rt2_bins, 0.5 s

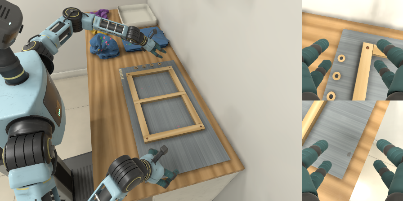R 433 -328 158, 60 21 -77, 33 -94 0, 69, tips 19 -43 131, 19 43 131, -19 42 131, -19 -43 131. L 682 360 146, 74 10 -67, 13 -99 0, 69, tips 19 43 131, 19 -42 131, -19 -43 131, -19 44 131. Base. Camera 300 -558 798, 23 63 -75, 94 -33 1

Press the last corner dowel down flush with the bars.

0 128 128 128 128 128 128 96 128 128 128 128 128 128 128 128 128 128 128 128 124 129 131 128 128 128 97 128 128 128 128 128 128 128 128 128 128 127 128 128 128 128
